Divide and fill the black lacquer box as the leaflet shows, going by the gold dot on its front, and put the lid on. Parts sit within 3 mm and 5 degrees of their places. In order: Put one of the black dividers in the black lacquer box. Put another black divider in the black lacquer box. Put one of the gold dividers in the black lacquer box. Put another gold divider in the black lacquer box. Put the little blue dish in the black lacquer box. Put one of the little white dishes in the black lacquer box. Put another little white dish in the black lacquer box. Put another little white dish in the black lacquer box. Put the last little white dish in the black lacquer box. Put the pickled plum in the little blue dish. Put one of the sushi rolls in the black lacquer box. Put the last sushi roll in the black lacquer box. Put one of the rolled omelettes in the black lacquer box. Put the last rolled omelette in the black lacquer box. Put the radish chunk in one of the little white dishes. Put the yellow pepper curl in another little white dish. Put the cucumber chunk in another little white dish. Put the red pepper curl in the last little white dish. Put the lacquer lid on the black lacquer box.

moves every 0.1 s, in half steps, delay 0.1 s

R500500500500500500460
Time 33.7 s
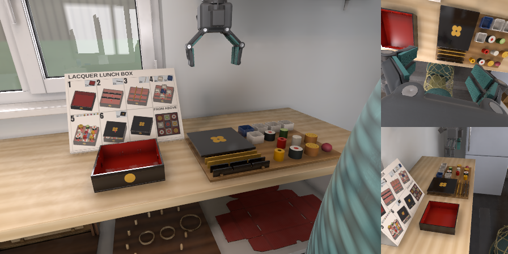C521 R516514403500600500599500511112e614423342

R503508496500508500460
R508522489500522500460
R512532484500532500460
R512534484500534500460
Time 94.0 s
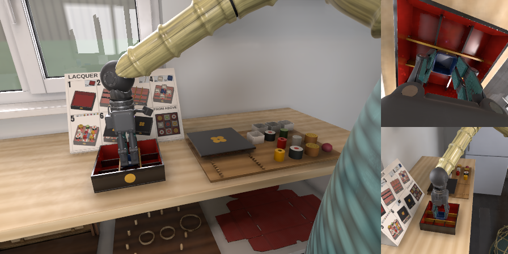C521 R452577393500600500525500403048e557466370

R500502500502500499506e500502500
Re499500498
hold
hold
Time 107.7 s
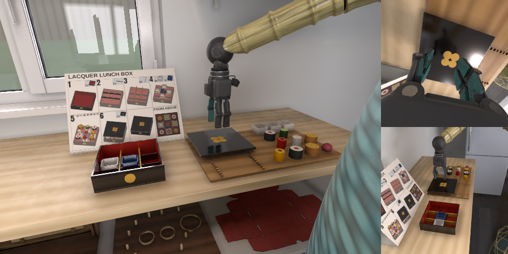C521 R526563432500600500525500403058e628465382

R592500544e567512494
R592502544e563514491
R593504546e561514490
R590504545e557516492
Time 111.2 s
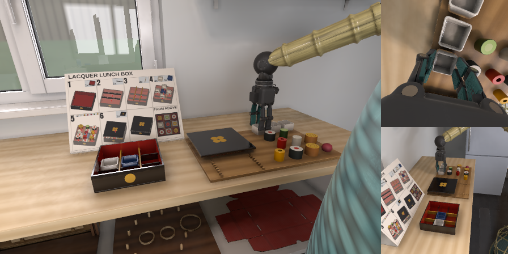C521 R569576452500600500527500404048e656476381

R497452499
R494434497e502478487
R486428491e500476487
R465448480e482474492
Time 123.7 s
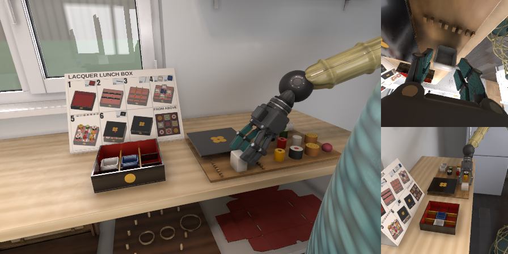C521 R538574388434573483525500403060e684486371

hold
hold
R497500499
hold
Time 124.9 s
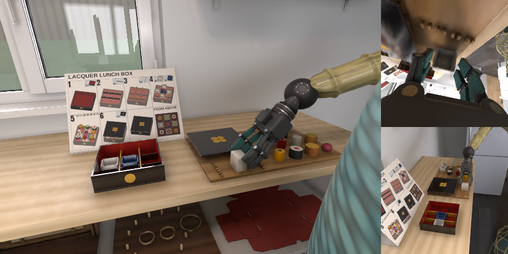C521 R538576388432571482525500403059e685490372

R502508499e504516503
Re500502500
R497500499500498500484
R497500499
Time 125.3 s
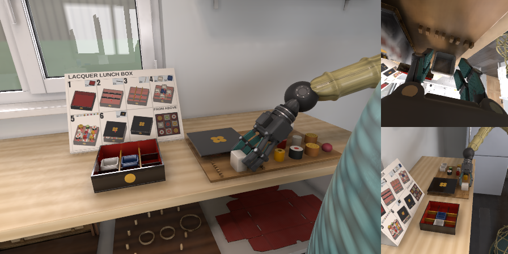C521 R538578388432571482526500403060e686492372

hold
hold
hold
R500500500500500500494
hold
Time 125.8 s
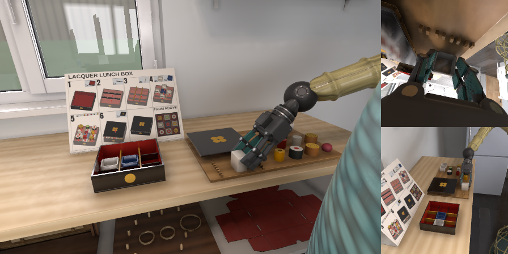C521 R538578388432571481526500403048e686493372

hold
hold
hold
Re503508501
Re508522502
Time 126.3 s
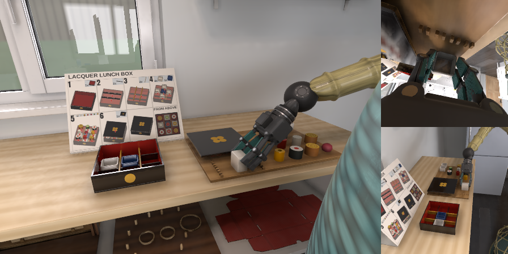C521 R538578388432571481526500403048e686493372

Re513532502
R497498499e513528502
R497486499e504502498
R495474498
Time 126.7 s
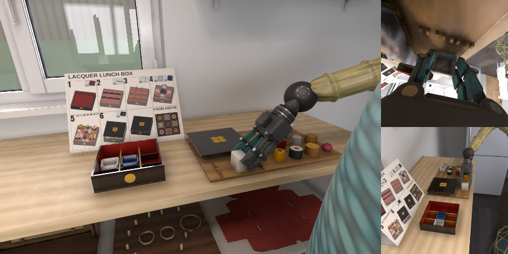C521 R538578388432571481526500403048e688498373

R494476497504500486500
R495488498508500473500
R495492498509500466500
R495494498509500466500e420402500
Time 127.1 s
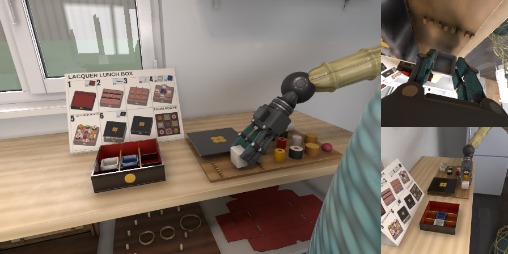C521 R537573388441579484526500403048e678481372

R496494500511500465500e417408497
R496494500510502463500
R493494499510502463500
R492494498511500465500e403424489
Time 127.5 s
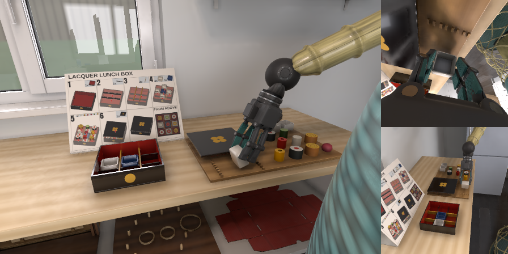C521 R536572388461592489525500403048e664466371

R495496498511500465500
R496496500511500465500
R493496499511500465500e399448486
R494498497510500463500
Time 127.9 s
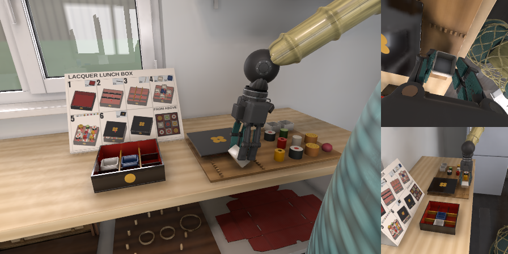C521 R535571387490599498525500403048e637448368

R495500498508500464500
R492500498509500466500
R492500498509500466500e384464469
R495502498511500465500
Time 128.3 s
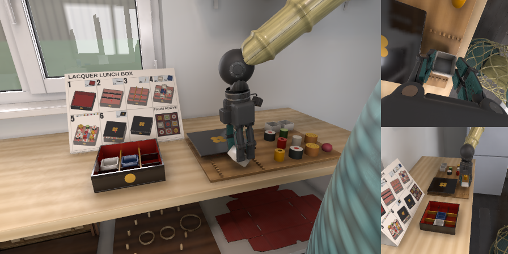C521 R534571387517598504525500403048e613439363

R495504498511500465500
R492504498509498466500e396494479
R494504497509498466500
R495504498509500466500e397508478
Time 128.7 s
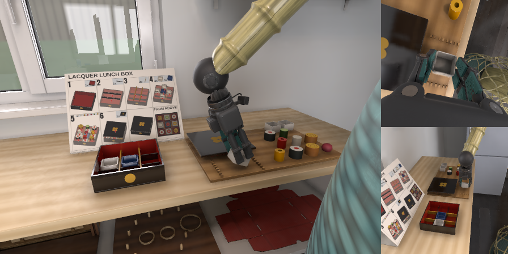C521 R532572387542590511525500403048e589437357

R495504498511500465500
R495506498509500466500e405518479
R495508498508500473500
R497512499506500481500
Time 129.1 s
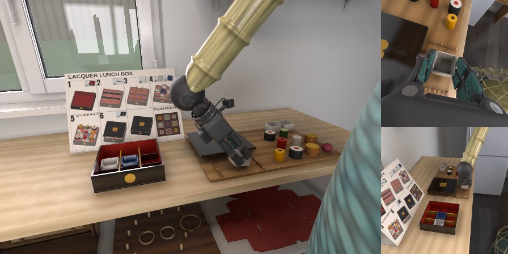C521 R531573386563576516525500403048e569440353

R497516499503500489500
R497520499e482516509
R500514500
R502506499500500500510
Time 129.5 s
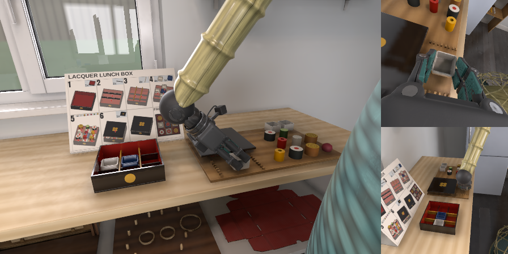C521 R531577386569570518525500403048e564443353

hold
hold
hold
hold
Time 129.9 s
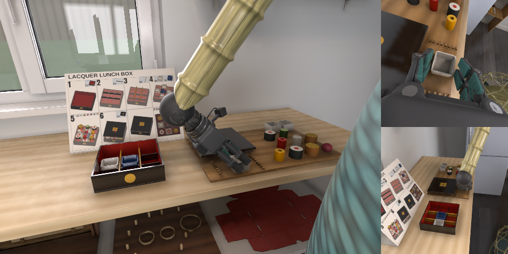C521 R531578386569570518525500403058e563444353

hold
R500488500499500503500
R501478502498500505500
R503480501497500515500
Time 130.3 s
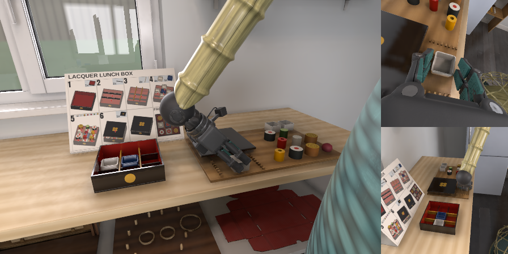C521 R531577386568571518525500403058e564443353

R502488499494500526500e577480516
R504490500492500532500e591482521
R505492502490500533500e580476505
R503492501490500533500e569472493
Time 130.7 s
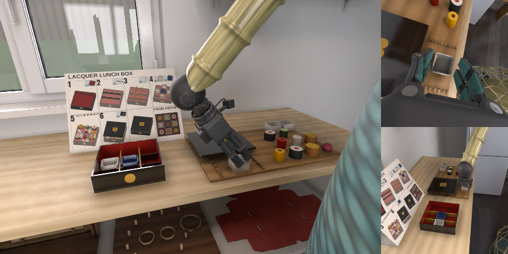C521 R531573386555582515525501403058e579438355

R502490499490500533500e580480500
R503492501491500534500e593492513
R506492503491500534500e600502521
R505492502490500533500e603508522
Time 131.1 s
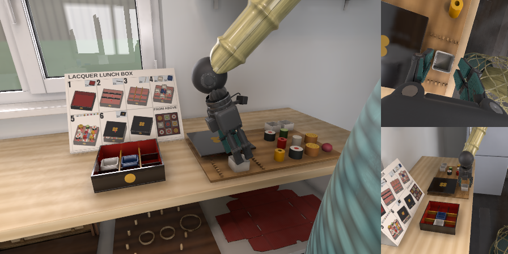C521 R532571386533594509525500403058e596434355

R503492501490500533500e603516522
R503492501492500532500e603520522
R504490500491502530500
R503494501494502519500
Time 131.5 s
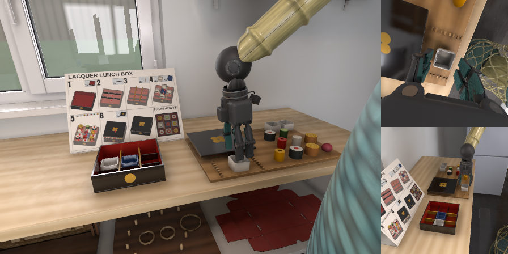C521 R533569387506600502525500403058e623438361

hold
hold
R499500498
hold
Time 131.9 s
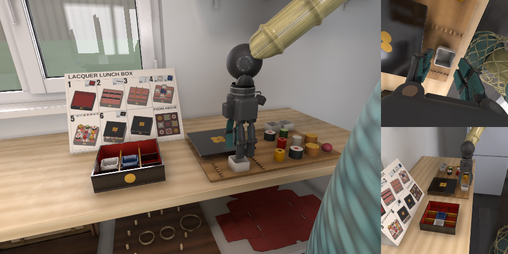C521 R533569387500600500525500403058e626439361

hold
hold
R500502500
hold
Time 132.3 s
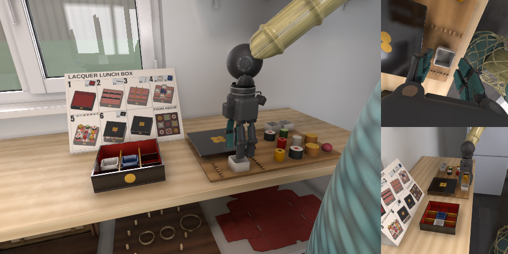C521 R533569387500600500525500403058e626439361

hold
hold
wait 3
R500514500500498500500
R502530499
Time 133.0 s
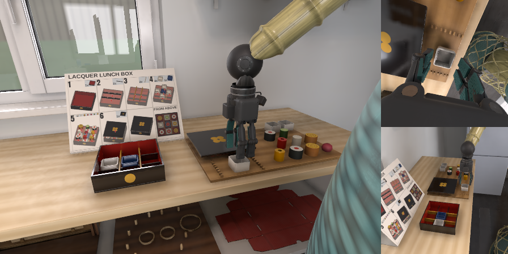C521 R533569387500600500525500403058e625439362

R502534499e490514515
R500526500
R500514500
hold
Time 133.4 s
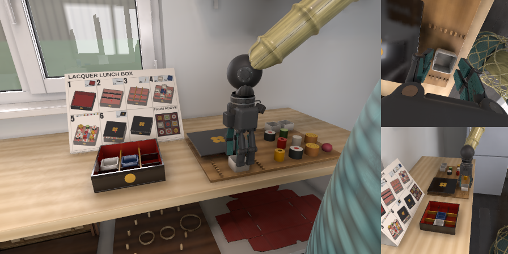C521 R534576387500600500525500403058e623441364

hold
R500500500500500500486
hold
hold
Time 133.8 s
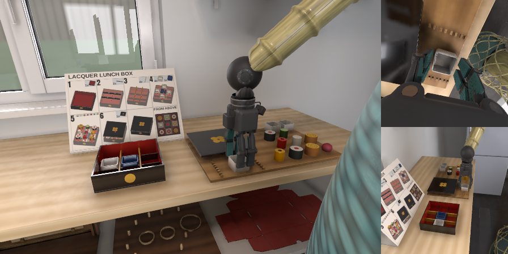C521 R534576387500600500526500403050e623441364

hold
hold
R500498500500500500495
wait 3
R499476498
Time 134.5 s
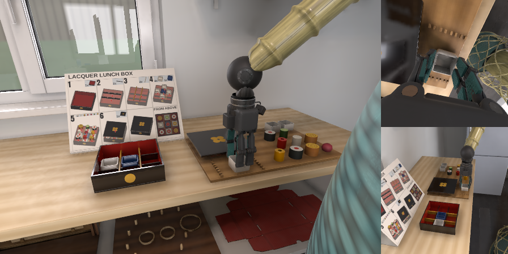C521 R534576387500600500526500403048e623441364

R497452499e523486483
R496434500e528484480
R489432501e521484480
R471450504
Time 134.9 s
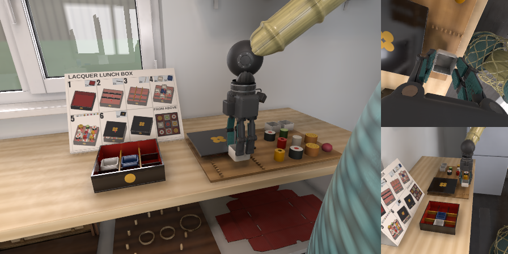C521 R533563387500600500526500403048e628438360

R447472508
R422488510e437506514
R403496514e421514522
R397498515e414518521
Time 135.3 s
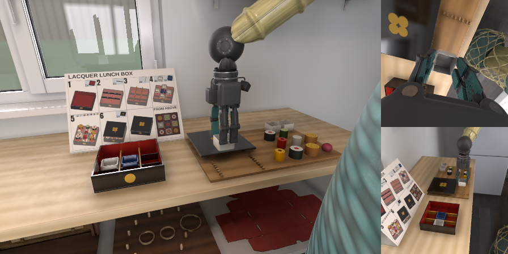C521 R519559389501600500526500403048e620438361

R394498514e412518518
R394498514e412522513
R395498516e413524511
R394500514e414528510
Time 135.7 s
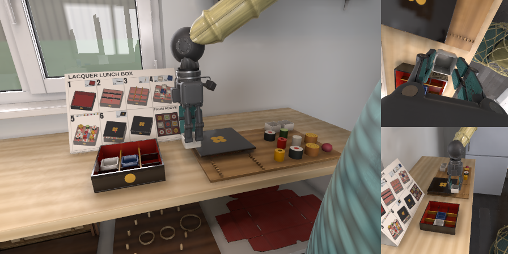C521 R493559393501600499525499403048e595444366

R396502513e413530508
R400506513e417534506
R412510513e425534504
R439516510e447528503
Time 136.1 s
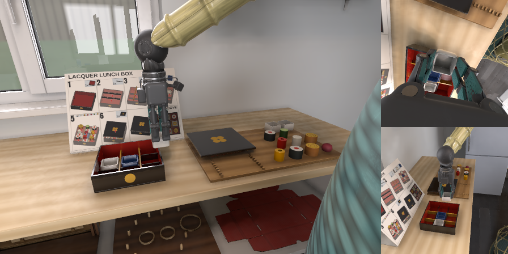C521 R473559395501600499525499403048e580450367

R466518505e470518503
R488512502
hold
hold
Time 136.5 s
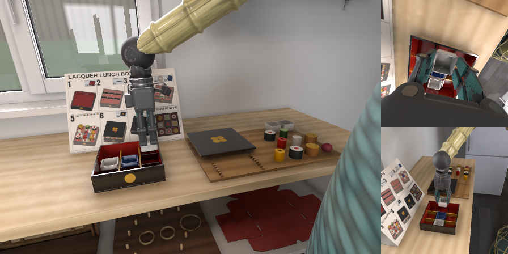C521 R466563396500600500525500403048e572454368

hold
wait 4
R497520499
R497542499
R498556501e487522514
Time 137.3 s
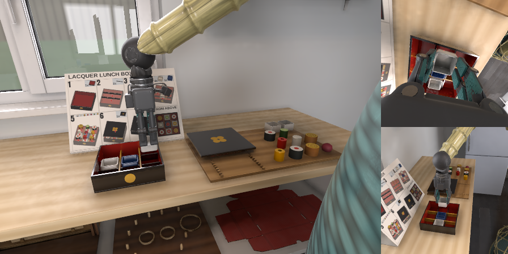C521 R466566396500600500525500403048e570456368

R500556500e488524516
R501546497e490520510
R499530498
R499512498
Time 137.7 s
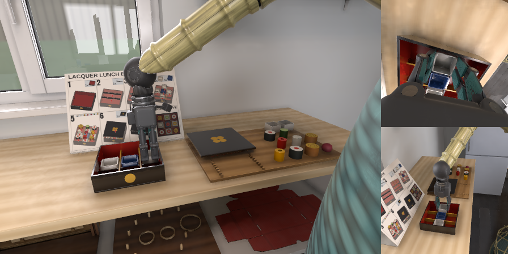C521 R466576396500600500525500403048e568460371

R500504500500500500510
R500502500500500500506
hold
hold
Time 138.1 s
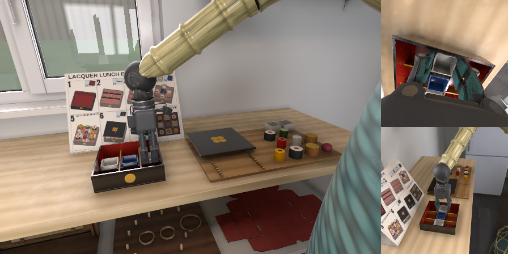C521 R466578396500600500526500403055e567461371

hold
hold
hold
R500476500
R503452501
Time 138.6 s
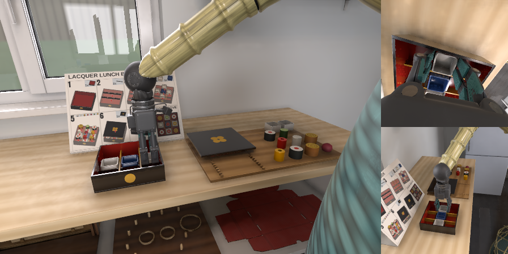C521 R466578396500600500526500403055e567461371

R508438502e525474491
R517440507500500500503e534476495
R541460521e547480502
R564480534e560486511
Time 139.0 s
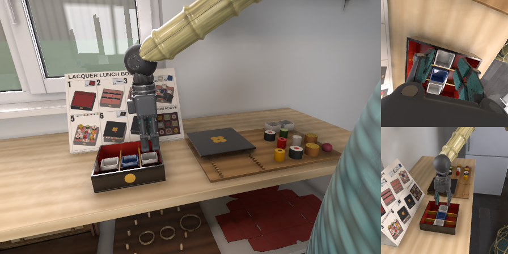C521 R468566397500600500525500403057e572455369

R583492544e571488514
R594500547e578490515
R595500549e579496516
R595500549e580496514
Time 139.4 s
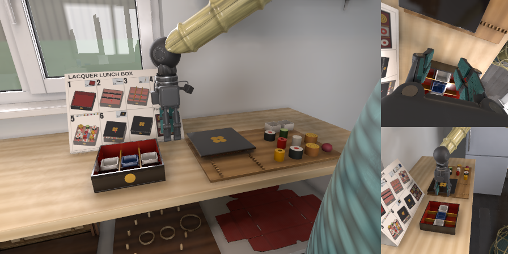C521 R485563406500600500525500403058e588452372

R596502548e578498510
R595500549e577500508
R595500549e576502507
R595500549e575504505
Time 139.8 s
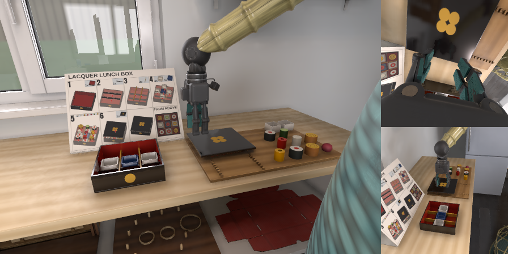C521 R509563418500600500526500403058e610452375

R596500548e574506503
R595500549e573508501
R595500549e570508499
R595500549e569510497
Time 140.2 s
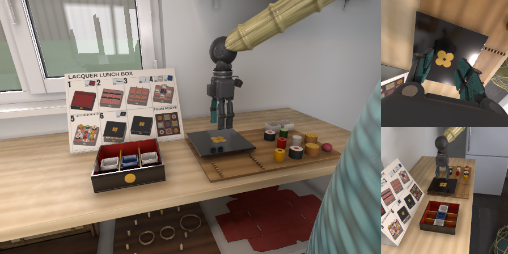C521 R528563428500600500526500403058e623453375

R595500549e567512498
R594500547e566514496
R595500549e563514495
R595502549e561516495
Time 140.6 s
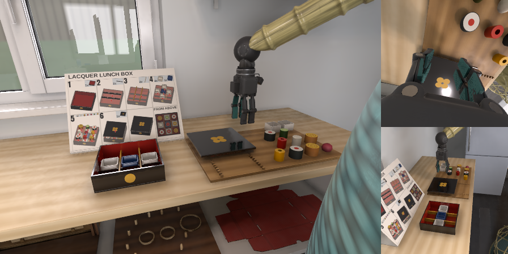C521 R550563439500600500525500403058e638456374

R595502549e558518494
R594506547e554522496
R587510544e548522497
R575516539e540522499
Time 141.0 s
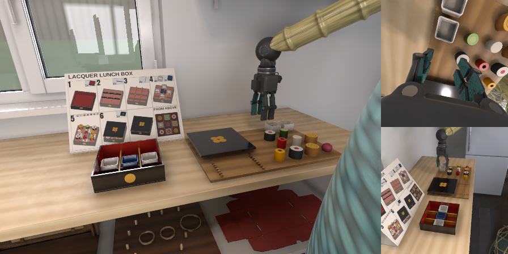C521 R571564450500600500526500403058e652461373

R551522527
R525522514
R507512505
R500502500
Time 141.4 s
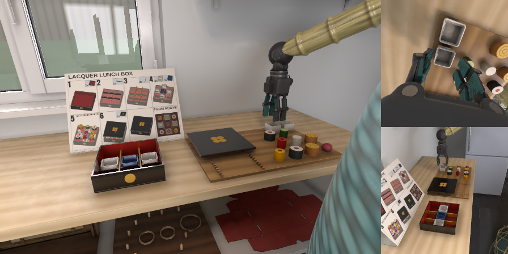C521 R583569456500600500525500403058e658465374

hold
hold
hold
hold
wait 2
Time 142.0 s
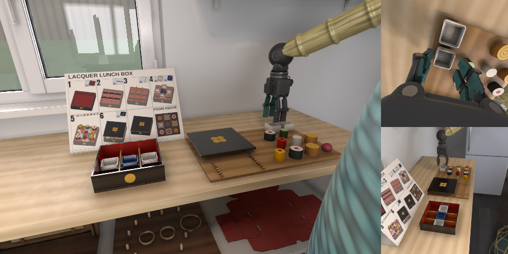C521 R583569456500600500525500403058e658465374

hold
R497498499
hold
hold
R500500500
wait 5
R500516500
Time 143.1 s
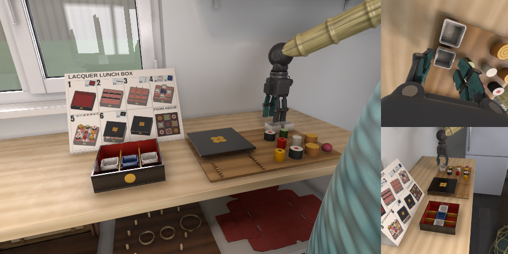C521 R583569456500600500525500403058e658465374

R500530500
R500532500
R500524500
R499512498
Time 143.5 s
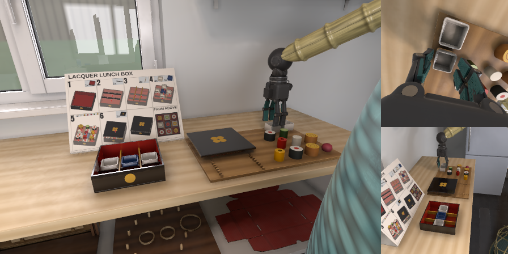C521 R583574456500600500525500403058e657467375

hold
hold
R500500500500500500486
hold
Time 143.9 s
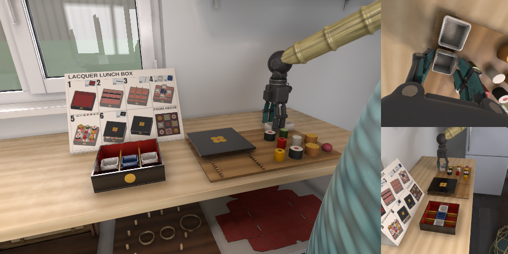C521 R583576456500600500525500403057e657467376

hold
hold
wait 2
R497478499e509498495
R497454499
